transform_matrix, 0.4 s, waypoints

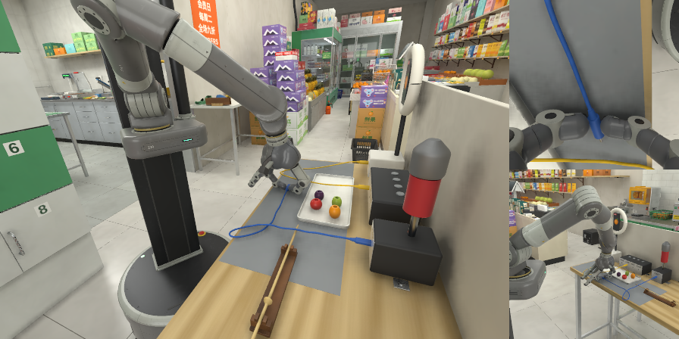R 478 302 803, -6 25 -97, -94 -35 -4, 11, tips 0 -17 157, 30 125 157, 0 17 158, -30 125 157. Camera 1009 -114 1159, -80 45 -39, 51 86 -6
matrix: 0.344 -0.937 -0.056 0.478 -0.903 -0.346 0.253 0.302 -0.256 -0.036 -0.966 0.803; gripper: 0.011; thumb: 0.000 -0.017 0.157; index: 0.030 0.125 0.157; middle: 0.000 0.017 0.158; ring: -0.030 0.125 0.157

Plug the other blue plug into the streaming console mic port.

matrix: 0.344 -0.937 -0.057 0.479 -0.903 -0.347 0.253 0.302 -0.257 -0.035 -0.966 0.796; gripper: 0.000; thumb: 0.000 -0.011 0.153; index: 0.030 0.119 0.162; middle: 0.000 0.004 0.152; ring: -0.030 0.121 0.160
